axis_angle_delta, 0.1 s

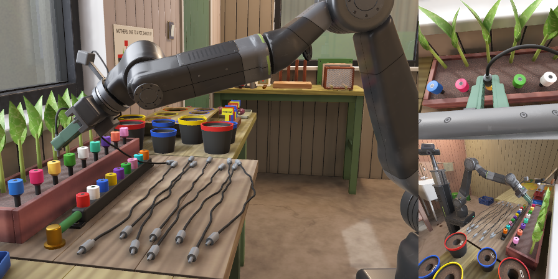R 785 -62 138, 76 -16 -63, -21 -98 0, 11. Base. Camera 522 716 314, -2 -98 -22, -100 2 0

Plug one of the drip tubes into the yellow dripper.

position: -0.1 0.0 0.0; gripper: 0.0
base: 0.0 0.0 0.0
